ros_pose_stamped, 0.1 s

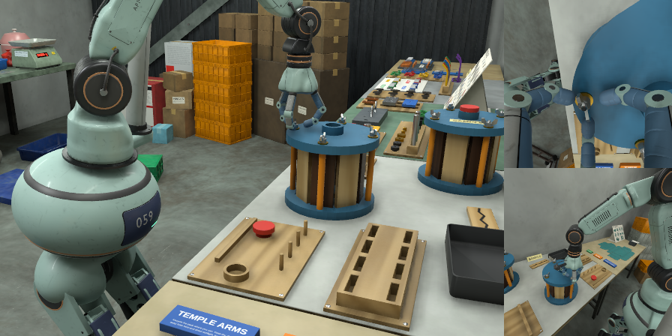R 329 279 186, -1 -1 -100, 86 -52 0, 36, tips 0 -26 133, 22 13 132, -23 13 133. Base. Camera 698 -905 516, -36 87 -33, 92 38 0
pose: {position: {x: 0.3292, y: 0.2788, z: 0.1858}, orientation: {x: 0.871, y: 0.491, z: -0.004, w: 0.002}}
gripper: {position: 0.0357}
thumb: {thumb_x: 0.0000, thumb_y: -0.0258, thumb_z: 0.1328}
index: {index_x: 0.0223, index_y: 0.0126, index_z: 0.1324}
middle: {middle_x: -0.0225, middle_y: 0.0133, middle_z: 0.1326}
base: {forward: 0.0000, left: 0.0000, turn_left: 0.000}

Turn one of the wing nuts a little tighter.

pose: {position: {x: 0.3288, y: 0.2797, z: 0.1928}, orientation: {x: 0.871, y: 0.491, z: -0.004, w: 0.002}}
gripper: {position: 0.0353}
thumb: {thumb_x: 0.0000, thumb_y: -0.0264, thumb_z: 0.1321}
index: {index_x: 0.0216, index_y: 0.0122, index_z: 0.1325}
middle: {middle_x: -0.0225, middle_y: 0.0135, middle_z: 0.1333}
base: {forward: 0.0001, left: 0.0000, turn_left: 0.000}
